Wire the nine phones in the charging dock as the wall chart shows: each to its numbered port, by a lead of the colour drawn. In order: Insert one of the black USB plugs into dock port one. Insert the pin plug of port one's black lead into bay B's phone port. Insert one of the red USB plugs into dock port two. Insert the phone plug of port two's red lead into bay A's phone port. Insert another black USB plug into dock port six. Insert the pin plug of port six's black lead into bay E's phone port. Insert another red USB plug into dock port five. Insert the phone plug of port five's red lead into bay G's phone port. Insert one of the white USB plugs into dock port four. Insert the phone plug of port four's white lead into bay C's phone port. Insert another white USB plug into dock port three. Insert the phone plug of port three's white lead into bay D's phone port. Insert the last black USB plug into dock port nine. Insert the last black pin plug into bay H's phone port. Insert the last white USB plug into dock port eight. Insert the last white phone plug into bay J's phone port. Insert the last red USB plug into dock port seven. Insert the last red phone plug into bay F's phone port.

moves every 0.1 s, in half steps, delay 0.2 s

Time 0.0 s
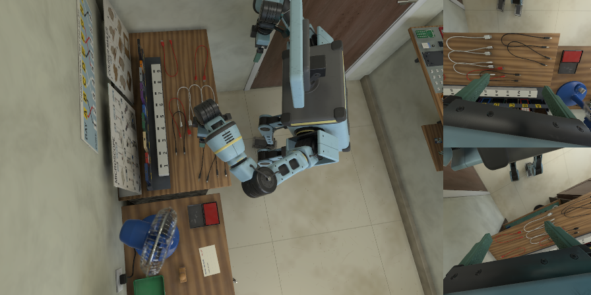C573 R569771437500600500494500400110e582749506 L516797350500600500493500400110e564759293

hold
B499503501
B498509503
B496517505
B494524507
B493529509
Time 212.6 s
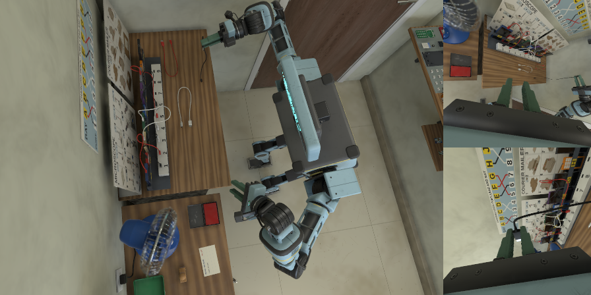C573 R510758426408523467516596521015e596788498 L540755289451569553506442581022e596780227

R456598524536504512500
R446602530545502512500
R436604537554498512500
R428602539559496513500
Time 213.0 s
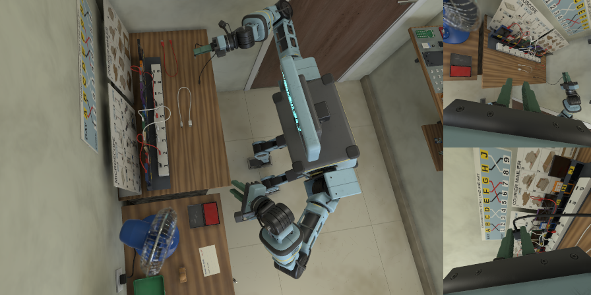C573 R500779431405522477509588547015e603788499 L540755289451569553506442582022e596780227

R424602542564492511500
R427602541567490510500
R430598540568488508500
R431598538570486505500
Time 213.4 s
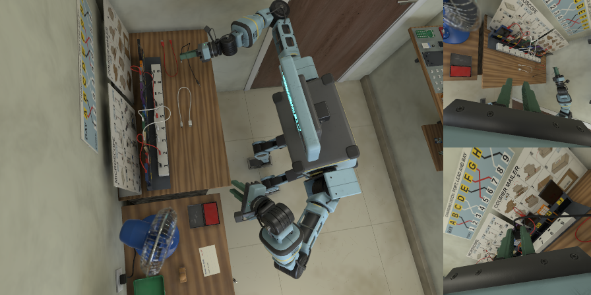C573 R485801440405524483500558582015e597789498 L540755289451569553506442582022e596780227

R430592536568486504500
R427588532562488503500
R425578519544492502500e440538476
R425566506524496501500e437536470
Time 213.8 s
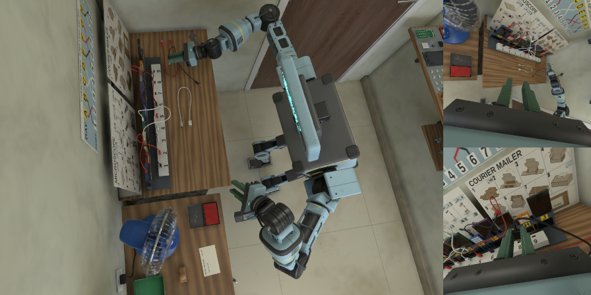C573 R470822448406530486489511599015e587796495 L540755289451569553506442582022e596780227

R430554495511498501500e440528469
R443550493e452530471 Le503498499
R463542494
R485538499
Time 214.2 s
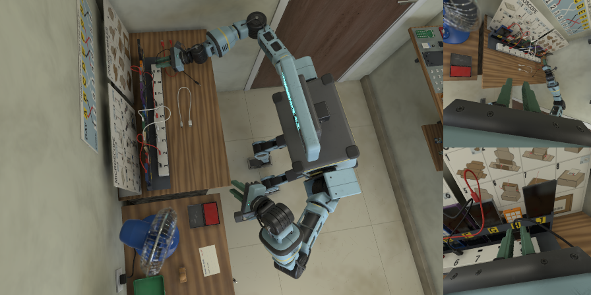C573 R455835449406531488487499599015e575803489 L540756289451569553506442582022e596780226

R496520500
R499506497
hold
R500500500
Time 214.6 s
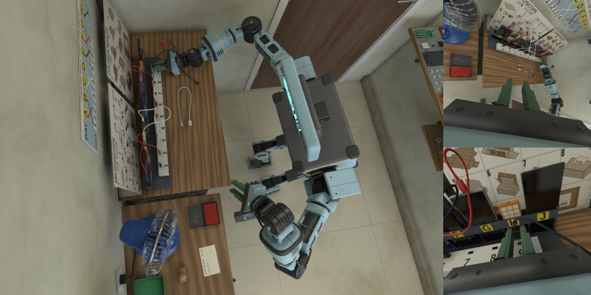C573 R453840448406531488487500599015e573806487 L540755289451569553506442582022e596780226

hold
R499504502
R497510501
R498512499499500502500
R498510499
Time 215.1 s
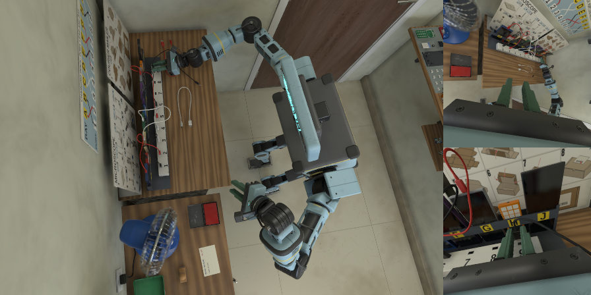C573 R453841448406531488487500599015e572807487 L540755289451569553506442582022e596780226

R500508500
R500508500
R500508500
R498512499
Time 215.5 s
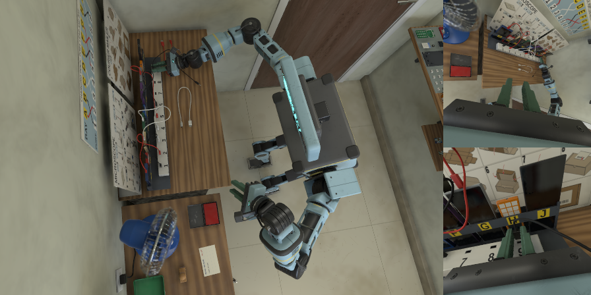C573 R453843448405530488487500599015e572808487 L540755289451569553506442582022e596780226

R498514499
R498516499
hold
hold
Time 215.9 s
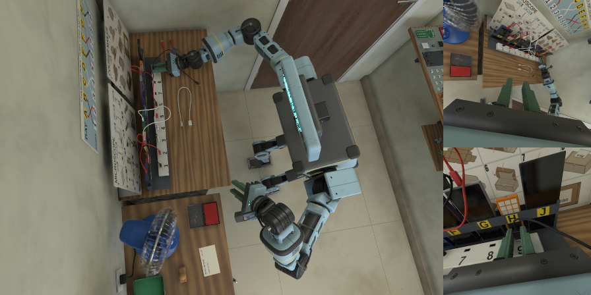C573 R453844448405529488487500599015e572809487 L540755288451569553506442581022e596780226

hold
R498516499
R498520499
R498524499
R496526498500500496500
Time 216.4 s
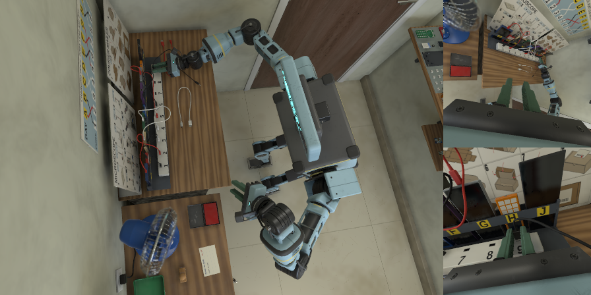C573 R453844448405529488487500599015e572809487 L540755288451569553506442581022e596780226

hold
hold
R498514499
R498512499
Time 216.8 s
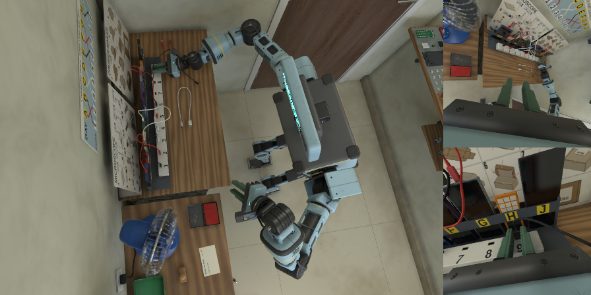C573 R453846448405529488488500599015e572810487 L540755288451569553506442581022e596780226

R498508499
R498506499
hold
hold
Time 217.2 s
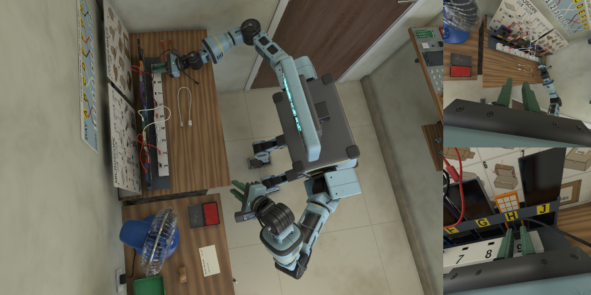C573 R453846448405530488488500599015e572809487 L540755288451569553506442582022e596780226

R500500500500500500500
hold
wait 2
R498502499500500500512
hold
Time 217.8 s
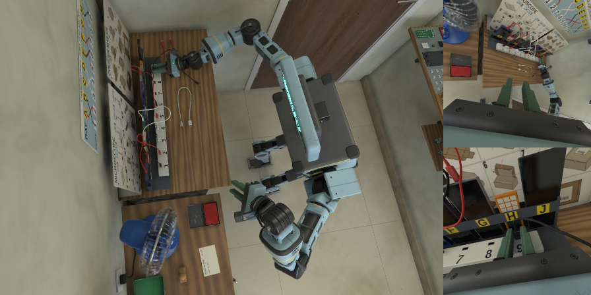C573 R453845448405530488488500599015e572809487 L540755288451569553506442582022e596780226

hold
hold
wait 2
R510498503
R531492505
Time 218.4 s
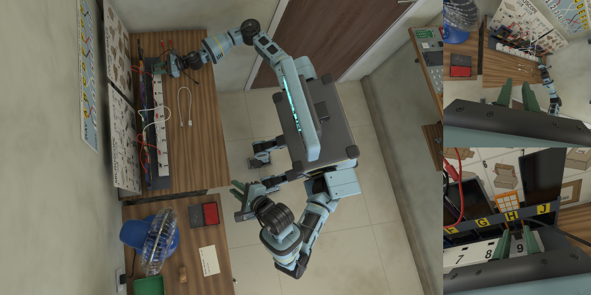C573 R453846448405530488487500599027e572809487 L540755289451569553506442582022e596780226

R557484507499500497500
R579474512499502497500
R592468514496510495500
R596468511489526487500
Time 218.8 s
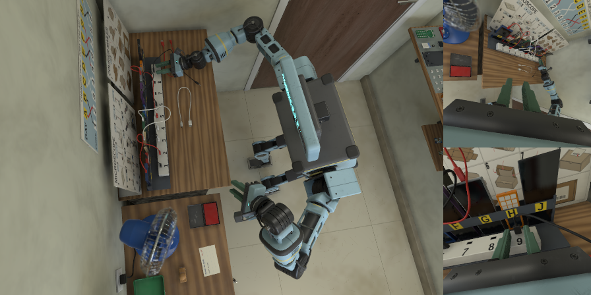C573 R461843449406531488488500599027e580804492 L540755289451569553506442581022e596780226

R584470508482542479500
R559480504477552475500
R541488499475556467500
R535494493474554459500
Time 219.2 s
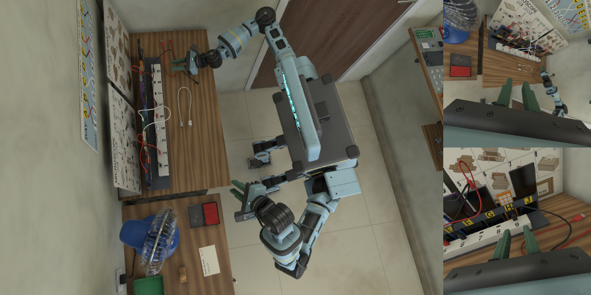C573 R480837451409540506511511599027e588797496 L540755289451569553506442581022e596780226

R539494491473548452500
R540494487472540445500
R542492484471530438500
R544490480471520435500
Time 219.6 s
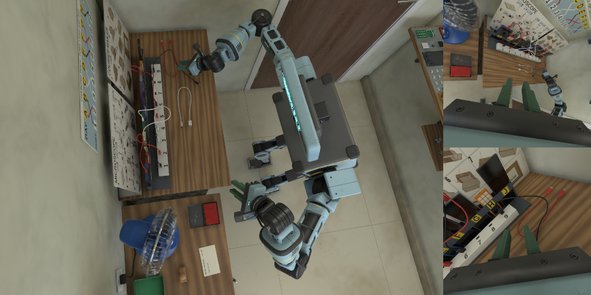C573 R488835450431568525550520584027e578800491 L540756289451569553506442582022e596780226

R545490478469510434500e456496472
R544488476467498433500e461494475
R542486475466488435500
R542490476466482440500
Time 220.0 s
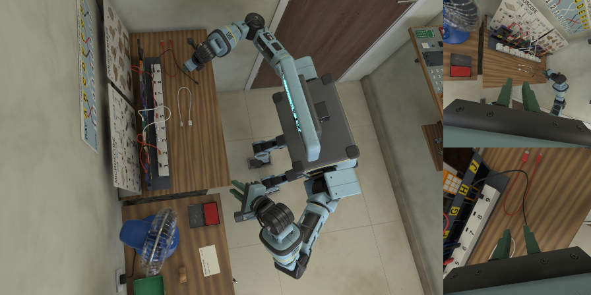C573 R498833446473595513567509574027e569800486 L540756289451569553506442582022e596780226

R538508479470482446500
R532540483478486459500
R523566487486492475500
R513572493493496487500
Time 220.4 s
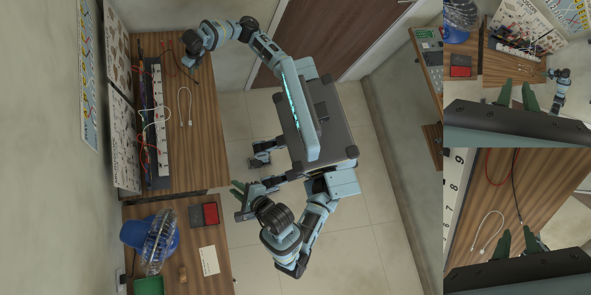C573 R506833441514598488559501580027e564802482 L540755288451569553506442582022e596780226

R506566497
R504558497
R503544499
R502522501
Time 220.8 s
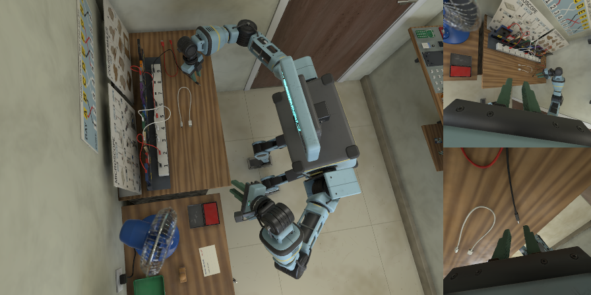C573 R509848440523596484557500582027e565807482 L540755289451569553506442582022e596780226

hold
hold
R496514507501502503500
R492526512503504504500
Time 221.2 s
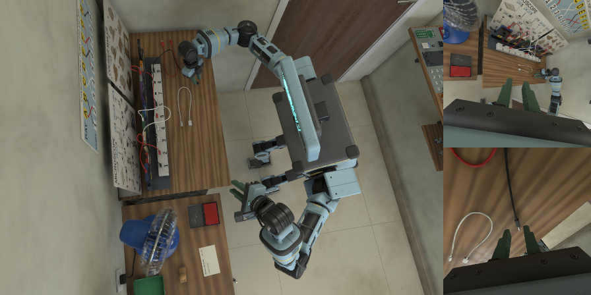C573 R509852440523596484557500582027e566807482 L540755289451569553506442582022e596780226

R495528509502504501500
R498524504
R500520500
R500514500
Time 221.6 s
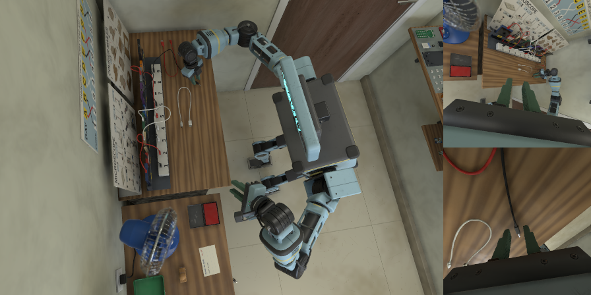C573 R508857441521597485559500581027e566809483 L540755289451569553506442582022e596780226

hold
hold
hold
R500502500500500500473
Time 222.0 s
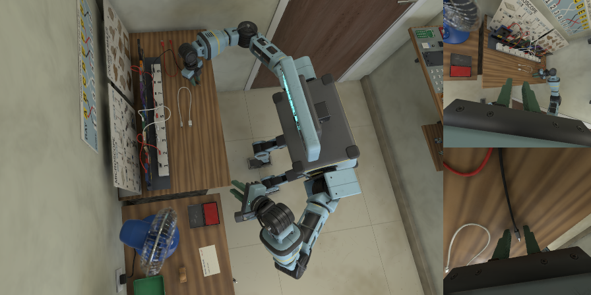C573 R508859441521597484559500581027e566809483 L540755288451569553506442581022e596780226

R498500499
hold
hold
hold
hold
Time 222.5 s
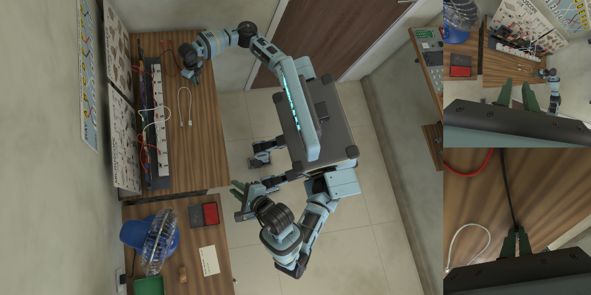C573 R508859441521597484559500581008e566809483 L540756289451569553506442582022e596780226

hold
R500472500
R496442500502500505500
R477416501503496520500e501466507
R457408505505494534500e503464508
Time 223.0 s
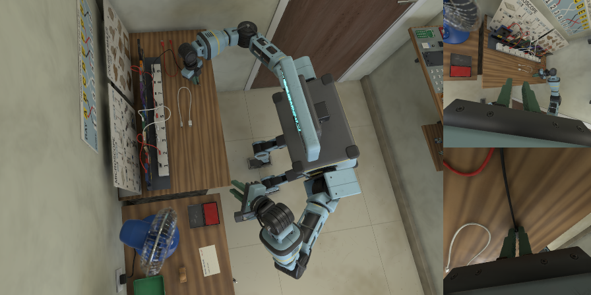C573 R508855441520597484559501581008e566808483 L540755289451569553506442582022e596780226

R435416509509490552500
R418432510511486566500
R411438510511484571500
R410438509512482572500
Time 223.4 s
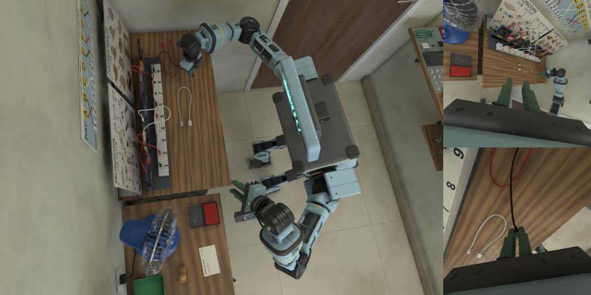C573 R497837443491599491552512585008e568802485 L540755289451569553506442581022e596780226

R412438509517478572500
R415436508520476571500
R420438506521472567500
R423438505524470567500
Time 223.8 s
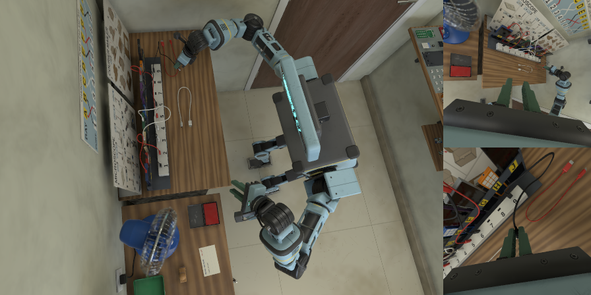C573 R478824445444583497529524593008e572800488 L540755289451569553506442581022e596780226

R426436504527470566500
R424442503527470561500
R415468499522476550500
R409504493516484535500
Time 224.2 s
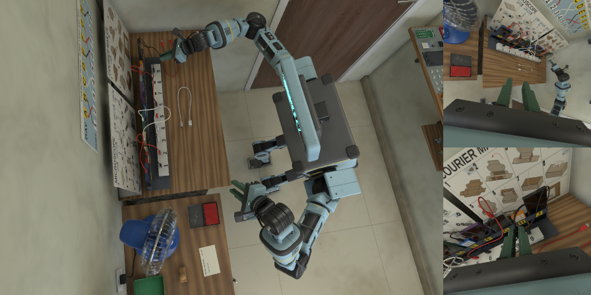C573 R462810446413549494499511599008e574801489 L540755289451569553506442581022e596780226

R417534491509492518500
R437550492
R461552493
R481546497500500500500
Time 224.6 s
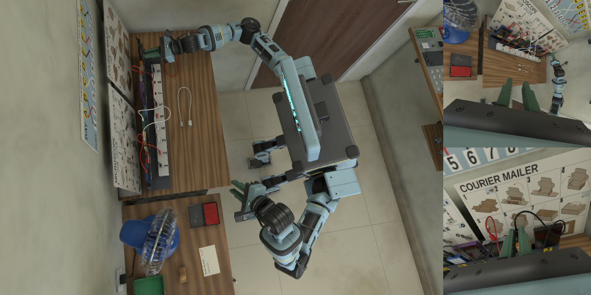C573 R444811445405530488488500599008e565807482 L539756288451569553506442582022e596780226

R493528501
hold
hold
hold
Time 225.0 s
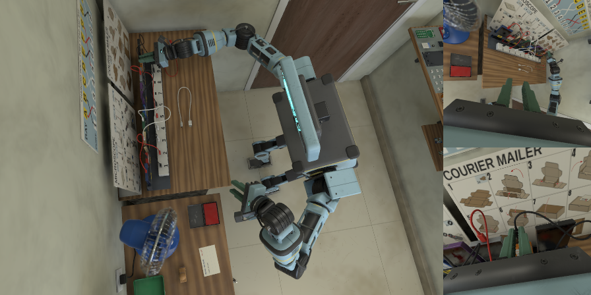C573 R440819445405530488488500599008e564810480 L540755289451569553506442582022e596780226

R502510501499500502500
R502518501
R502516501
R500510500
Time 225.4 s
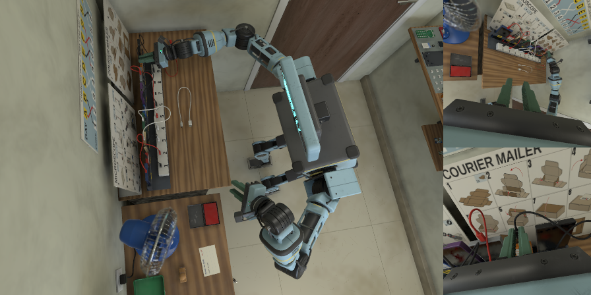C573 R441820445405530488488500599008e564811480 L540755288451569553506442581022e596780226

R500510500
R500512500
R500514500
R500516500
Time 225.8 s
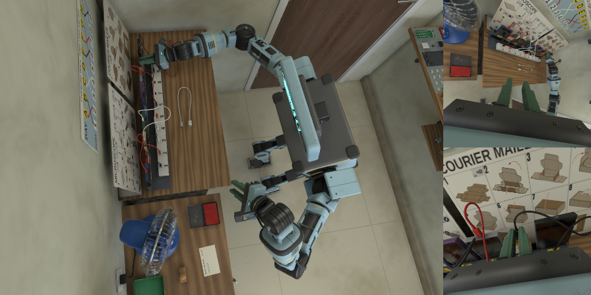C573 R441822445405529488488500599008e564812480 L540755288451569553506442581022e596780226

hold
R500512500
hold
hold
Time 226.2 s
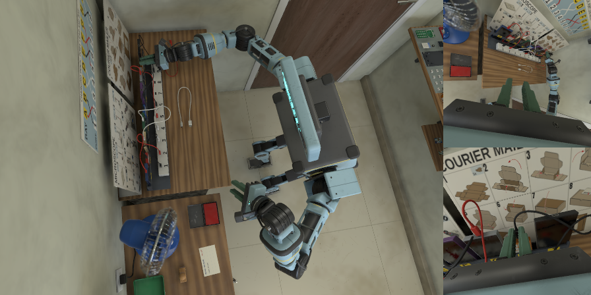C573 R440823445405528488488500599008e564812480 L540755288451569553506442581022e596780226

R500516500
R500526500
R500534500
R500542500500500496500
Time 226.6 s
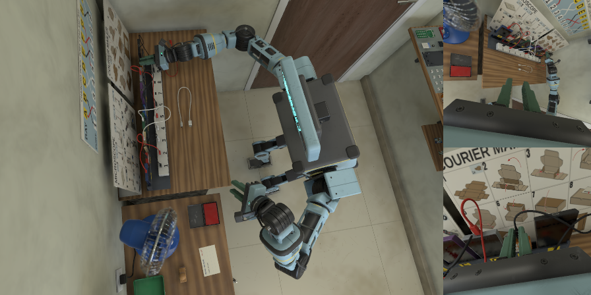C573 R440824445405528488487500599008e564813480 L540755288451569553506442581022e596780226

R500542500
R500532500
R500526500
R500518500
